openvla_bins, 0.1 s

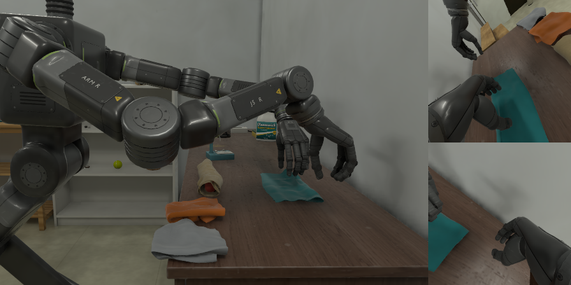R 255 69 776, -1 97 23, 99 -1 10, 20, tips 15 29 125, 21 64 125, 4 65 125, -13 64 122, -28 67 109. L 207 72 994, -2 99 17, -14 -17 98, 70, tips 15 -4 125, 21 -89 126, 4 -89 125, -13 -90 122, -27 -91 109. Base. Camera 1108, 1 -98 -18

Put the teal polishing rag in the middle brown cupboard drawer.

127 128 127 128 128 128 53 128 128 128 128 128 128 128 128 128 128 128 128 128 128 128 127 134 129 128 133 129 187 128 128 128 128 128 128 128 128 128 128 128 128 128 128 128 128 128 128
